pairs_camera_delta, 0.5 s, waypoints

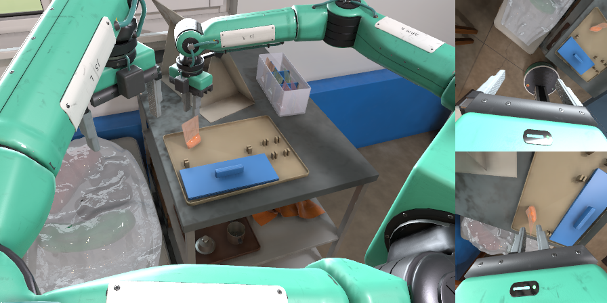R -100 -118 1000, -5 73 68, 79 44 -42, 22. L -163 -43 580, -5 73 68, 66 -49 57, 110. Base. Camera 1530, 5 -73 -68

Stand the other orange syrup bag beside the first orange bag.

R: position x=+0 y=+23 z=+25 rotation rx=+0.1 ry=-1.5 rz=-1.5 grip=-3 | L: position x=+0 y=+0 z=+0 rotation rx=+0.0 ry=-0.1 rz=+0.1 | base forward=+0 left=+0 turn_left=+0.0
